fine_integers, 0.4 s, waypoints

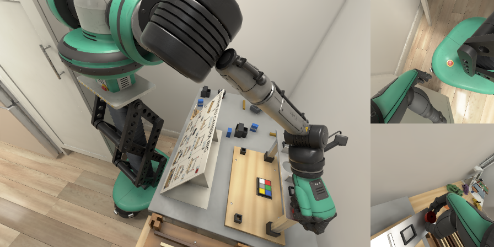R 0 -751 1016, 1 -1 -100, -56 -83 0, 23, tips 15 27 124, 24 65 125, 6 65 125, -10 41 57, -22 42 52. L 70 270 516, -64 5 -76, -74 23 64, 96, tips 15 12 123, 21 -106 124, 4 -106 125, -13 -107 122, -28 -104 102. Base. Camera -311 -604 1484, 54 44 -72, 65 -76 3
-11,-75092,101608,30008,-9135,200,2302,1455,2729,12402,2371,6533,12495,579,6529,12486,-994,4144,5673,-2170,4160,5156,6993,27035,51615,15672,-20148,-6328,9600,1507,1206,12306,2110,-10570,12422,397,-10624,12529,-1254,-10687,12156,-2816,-10441,10220,0,0,0

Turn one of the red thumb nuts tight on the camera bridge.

-43,-75102,101675,23370,-20964,129,768,1774,4829,11695,2231,5538,12191,572,5576,12082,-1035,4276,5569,-2140,4164,5139,6980,27030,51624,15672,-20151,-6323,9600,1503,1197,12309,2112,-10565,12424,394,-10618,12530,-1257,-10691,12154,-2816,-10437,10222,3,3,0
